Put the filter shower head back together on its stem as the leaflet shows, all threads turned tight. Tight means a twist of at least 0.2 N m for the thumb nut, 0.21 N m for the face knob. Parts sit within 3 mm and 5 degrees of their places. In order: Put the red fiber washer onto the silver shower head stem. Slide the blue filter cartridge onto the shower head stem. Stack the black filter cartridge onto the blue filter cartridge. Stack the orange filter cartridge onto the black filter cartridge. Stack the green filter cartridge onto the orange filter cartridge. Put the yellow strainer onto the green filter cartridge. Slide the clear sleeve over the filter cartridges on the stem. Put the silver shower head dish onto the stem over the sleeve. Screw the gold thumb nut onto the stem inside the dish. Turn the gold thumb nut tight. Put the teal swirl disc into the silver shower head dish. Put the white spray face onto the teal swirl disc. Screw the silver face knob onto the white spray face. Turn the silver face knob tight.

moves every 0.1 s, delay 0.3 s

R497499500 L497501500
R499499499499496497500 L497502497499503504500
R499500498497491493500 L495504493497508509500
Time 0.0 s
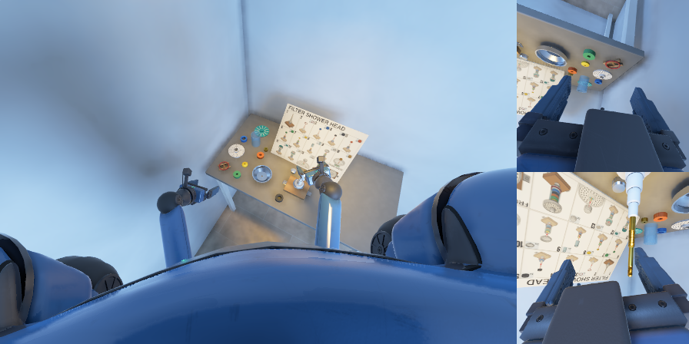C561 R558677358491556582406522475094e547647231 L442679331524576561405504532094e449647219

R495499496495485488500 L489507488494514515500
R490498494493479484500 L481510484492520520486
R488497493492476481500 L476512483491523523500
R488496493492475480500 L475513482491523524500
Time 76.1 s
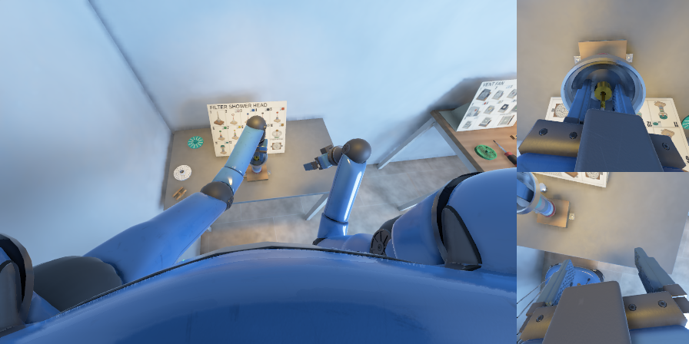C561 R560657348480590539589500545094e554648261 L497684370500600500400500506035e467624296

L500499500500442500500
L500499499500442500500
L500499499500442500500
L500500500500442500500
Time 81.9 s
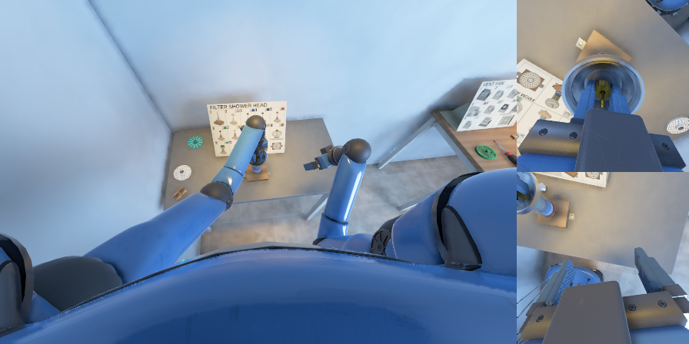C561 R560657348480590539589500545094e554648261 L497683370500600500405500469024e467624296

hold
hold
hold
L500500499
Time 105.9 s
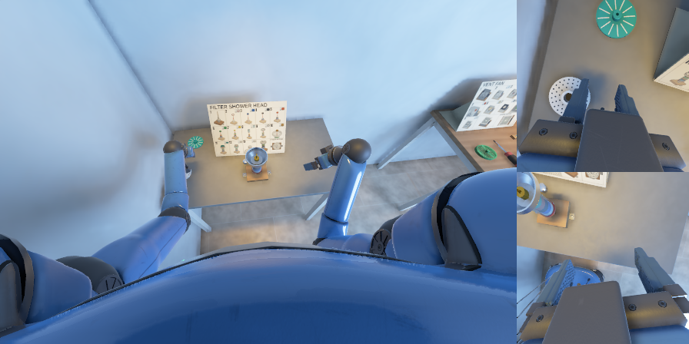C561 R560657348480590539589500545094e554648260 L402699384486587547596500528042e432637280

hold
hold
B502500500
B507500500
B513500500
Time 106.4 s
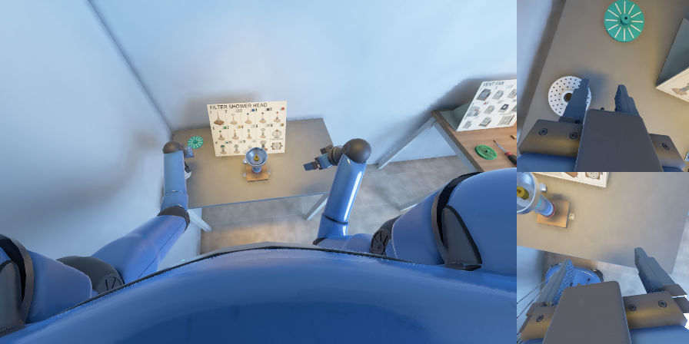C561 R560657348480590539589500545094e554648261 L402699384486587547596500529042e432637281

B519500500
B524500500
B528500500
B530500500
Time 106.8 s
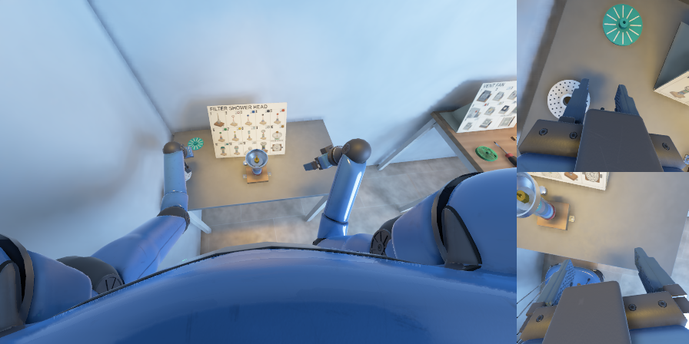C561 R560657348480590539589500545094e554648262 L402698385486587547596500529042e432637282

B532499500
B533499500
B533500500
B533500500
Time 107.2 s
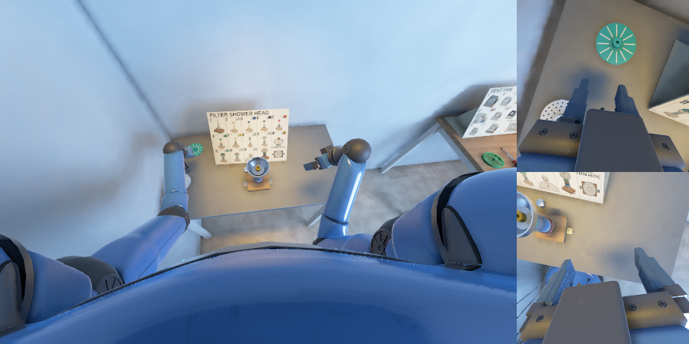C561 R560657348480590539589500545094e554648260 L402699384486587547596500529042e432637280

B532500500
B529500500
B526500500
L500498498 B522499500
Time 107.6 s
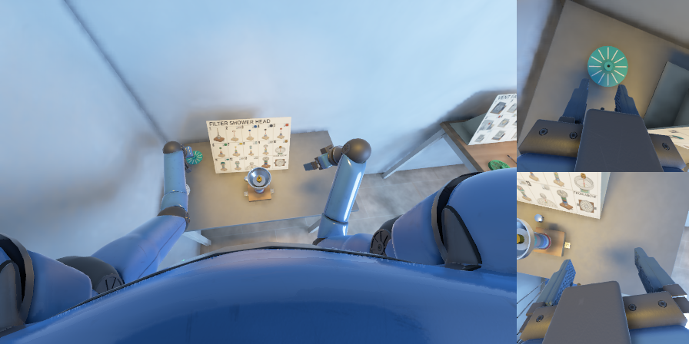C561 R560657348480590539589500545094e554648260 L402699384486587547596500529042e432637280

B518500500
B512500500
B507500500
hold
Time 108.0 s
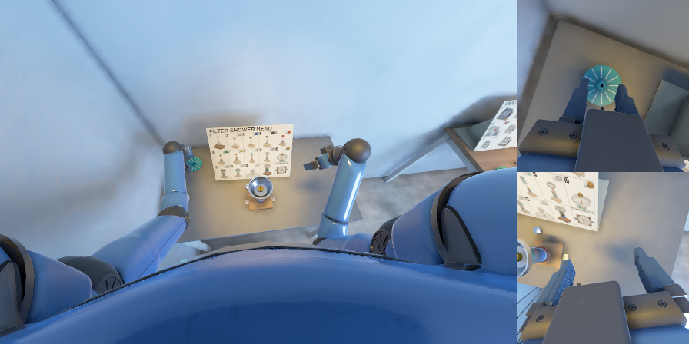C561 R560657348480590539589500545094e554648260 L402699384486587546596500529042e432637280

hold
hold
hold
hold
